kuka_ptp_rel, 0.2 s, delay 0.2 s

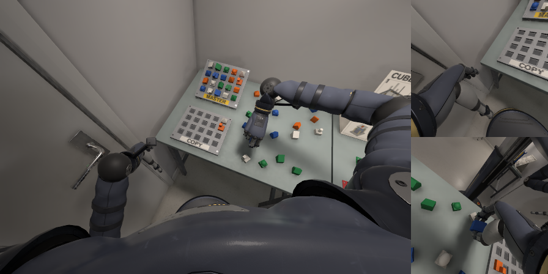R joints 62 58 -86 100 107 -87 -113, 368 -267 85, 0 0 -100, -87 50 0, 23, tips 15 27 124, 24 65 125, 6 65 125, -10 41 57, -22 42 51. L joints -14 13 -15 140 1 -93 49, 355 154 93, -5 -32 -95, -91 -37 17, 96, tips 15 12 123, 21 -106 124, 4 -106 125, -13 -107 122, -28 -104 102. Torso joints 739. Base. Camera 114 -12 652, 47 -8 -88, -17 -99 0

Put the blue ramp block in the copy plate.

R: PTP_REL {A1 0.51, A2 -9.68, A3 0.91, A4 -5.93, A5 -0.57, A6 -0.10, A7 4.51}
R: GRIP(8.5)
